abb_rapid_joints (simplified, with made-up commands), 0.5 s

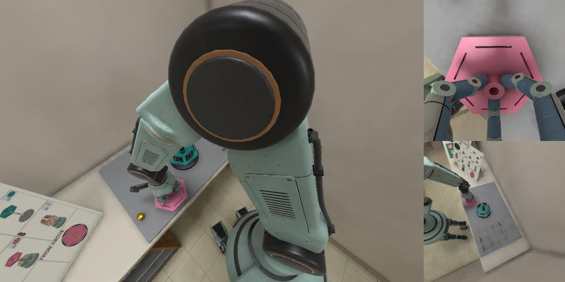R joints -40 17 125 -10 31 89, 277 251 901, 0 0 -100, 77 -64 0, 22, tips 0 -19 146, 16 9 147, -17 9 147. Torso joints 259. Base. Camera 39 176 1498, 52 -27 -81, -46 -89 0
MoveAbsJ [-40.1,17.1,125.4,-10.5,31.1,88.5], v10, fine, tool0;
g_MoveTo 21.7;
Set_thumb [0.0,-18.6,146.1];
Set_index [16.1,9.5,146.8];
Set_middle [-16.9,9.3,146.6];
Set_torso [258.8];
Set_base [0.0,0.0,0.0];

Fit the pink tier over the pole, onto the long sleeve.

MoveAbsJ [-35.9,6.7,118.8,-6.8,47.7,52.9], v300, fine, tool0;
g_MoveTo 6.8;
Set_thumb [0.0,-7.0,140.6];
Set_index [0.2,0.0,137.8];
Set_middle [-1.3,0.9,137.8];
